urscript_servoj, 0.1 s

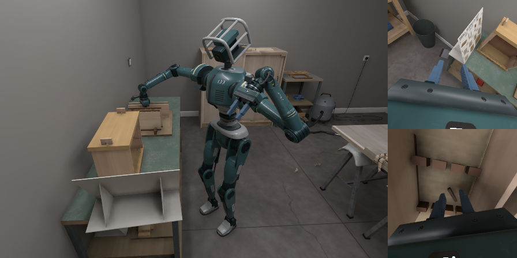R joints 73 86 -95 81 90 -68 1, 365 -587 102, -1 -3 -100, -9 -100 3, 32. L joints 2 74 57 135 90 -107 31, 327 395 463, 72 0 -70, -1 -100 -1, 42. Torso joints 502. Base. Camera 901 969 840, -48 -73 -49, -84 55 0
servoj([1.2779, 1.4938, -1.6660, 1.4123, 1.5778, -1.1933, 0.0132]) # right
rq_move(181) # right
servoj([0.0332, 1.2850, 0.9970, 2.3530, 1.5736, -1.8640, 0.5456]) # left
rq_move(158) # left
set_torso([0.502])
set_base([0.000, 0.000, 0.0000])

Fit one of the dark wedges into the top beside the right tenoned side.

servoj([1.2488, 1.5217, -1.6737, 1.4507, 1.5935, -1.1478, -0.1314]) # right
set_base([0.000, 0.000, -0.0001])
